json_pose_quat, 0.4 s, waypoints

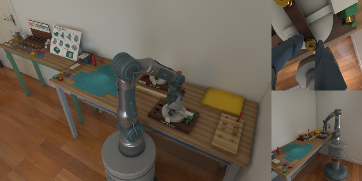R 325 -109 105, -3 -4 -100, -63 -77 5, 33. Base. Camera -508 -497 987, 60 50 -62, 63 -78 -2
{"arm": {"position": [0.325, -0.109, 0.105], "rotation": [0.024, 0.942, -0.335, -0.010], "gripper": 0.033}, "base": [0.000, 0.000, 0.000]}

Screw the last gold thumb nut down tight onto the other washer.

{"arm": {"position": [0.327, -0.108, 0.104], "rotation": [0.026, 0.956, -0.291, -0.006], "gripper": 0.000}}
